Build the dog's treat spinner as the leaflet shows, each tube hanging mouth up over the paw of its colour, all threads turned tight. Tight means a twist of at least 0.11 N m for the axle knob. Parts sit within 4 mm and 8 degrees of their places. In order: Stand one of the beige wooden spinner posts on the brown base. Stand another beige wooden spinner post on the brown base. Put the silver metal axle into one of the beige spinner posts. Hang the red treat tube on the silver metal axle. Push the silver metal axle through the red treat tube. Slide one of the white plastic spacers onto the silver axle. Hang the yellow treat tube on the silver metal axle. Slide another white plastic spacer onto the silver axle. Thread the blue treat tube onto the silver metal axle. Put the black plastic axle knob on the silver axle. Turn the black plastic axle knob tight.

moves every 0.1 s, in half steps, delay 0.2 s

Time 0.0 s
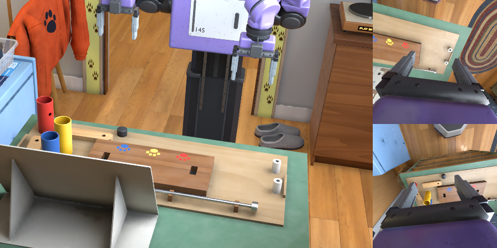C531 R461692689500600500599500486094e418659757 L560697636500600500599500486094e598628710

hold
B505500500
B517500500
B533500500
B545500500
B551500500
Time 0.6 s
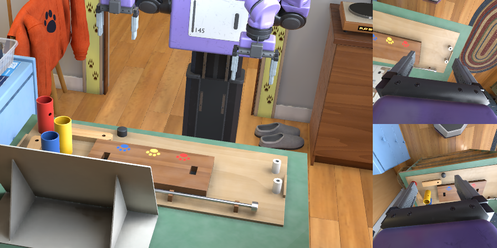C531 R461691684500600499599500486094e417659750 L560695631500600499599500486094e597628703

B549500500
B540500500
B525500500
hold
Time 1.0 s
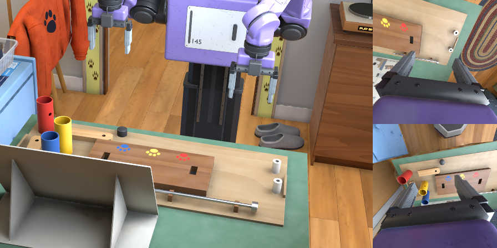C531 R457693660500600500599500486094e414659730 L556697607500600501599500486094e594628683

hold
hold
hold
hold
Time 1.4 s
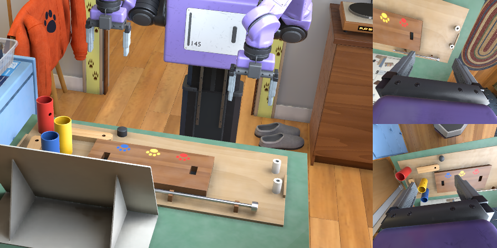C531 R458692660500600499599500486094e414659728 L556696608500600500599500486094e594628681

hold
hold
hold
hold
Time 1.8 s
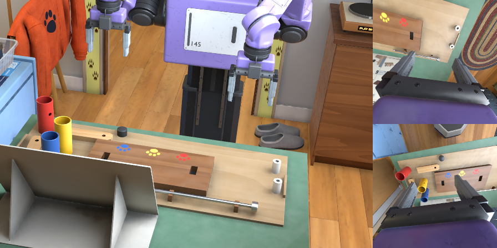C531 R457692659500600500599500486094e414659728 L556697607500600500599500486094e594628681

hold
hold
R496512496502488504466
R491524497502472510500
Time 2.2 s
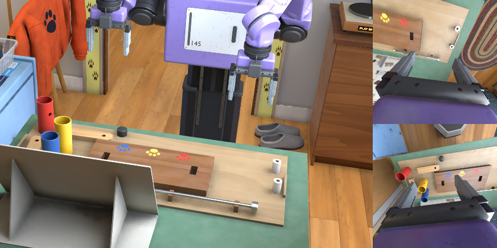C531 R457692660500600500599500486094e414659728 L556697607500600500599500486094e594628681

R486542495505452515500
R479556491506438520500
R476568488512430522500
R474574486513426524500
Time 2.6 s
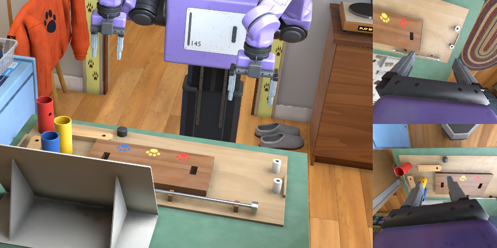C531 R455699659492600501599508511060e413661726 L556696607500600500599500486094e594628681

R474578486516426524500e498528470
R474580486519426524500e498534468
R474584486523426522500
R474590486526426522500
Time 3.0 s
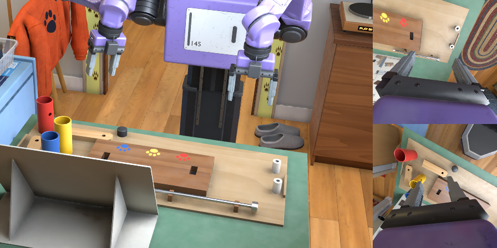C531 R450712656477597504582518554060e413665721 L556697607500600500599500486094e594628681

R474596486527428521500
R476602488530430521500
R477612489532434519500
R477616489532438519500e506546462
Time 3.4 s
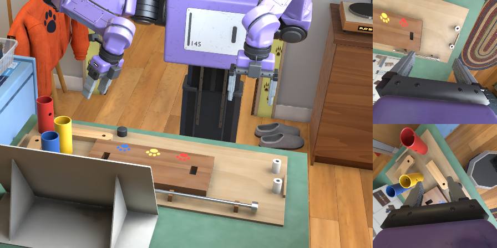C531 R446729654462592507548514587060e413671714 L556697607500600500599500486094e594628681

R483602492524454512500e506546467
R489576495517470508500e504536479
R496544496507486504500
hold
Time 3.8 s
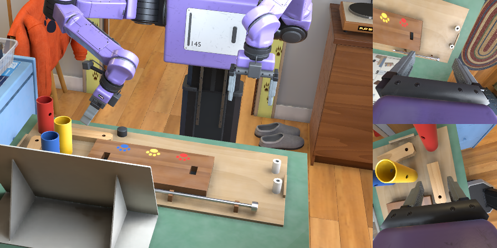C531 R442747652452587508518501598060e415678708 L556697607500600500599500486094e594628681

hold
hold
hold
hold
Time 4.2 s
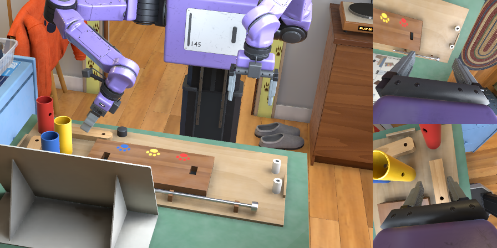C531 R442750652450586508516500599060e415679707 L556697607500600500599500486094e594629681

hold
R495498523500504500500
R491498544500510500500
R489502558499514499500
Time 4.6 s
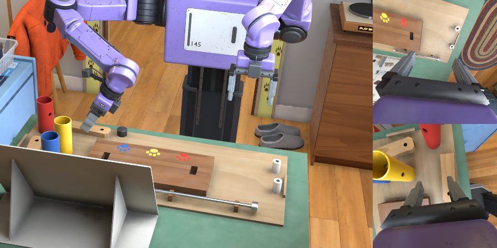C531 R442750653451587508516500599060e415679708 L556697607500600500599500486094e594629681

R490508554500514497500
R492528537
R496546516
R499556504501502501500
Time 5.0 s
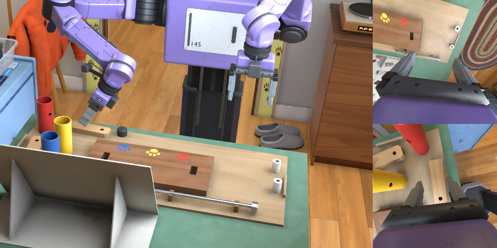C531 R440751662452587511524501597060e412680715 L556696607500600500599500486094e594629681

R501550499e504522484
R500532500
R501516501
hold
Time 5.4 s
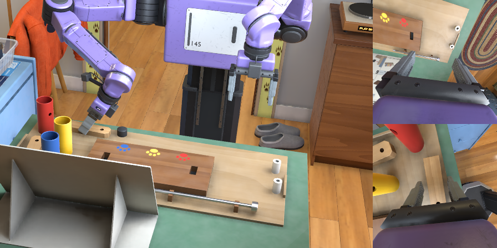C531 R440760662452587513525500597060e412683713 L556697607500600500599500486094e594628681

hold
hold
R500500500500500500469
hold
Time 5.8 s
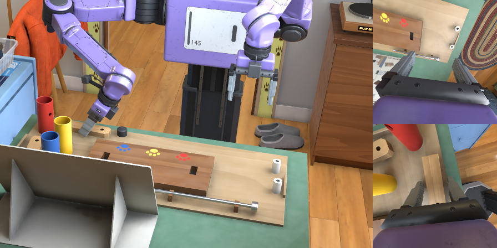C531 R440760662452587512525500597060e412684713 L556697607500600500599500486094e594628681

hold
hold
R500490500
R500472500
R500456500
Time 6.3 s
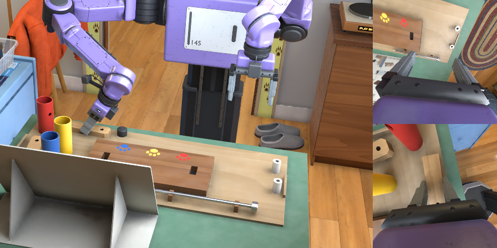C531 R440760662452587512525500597039e412684713 L556697607500600500599500486094e594628681

R500450500
R500460500
hold
R500492500
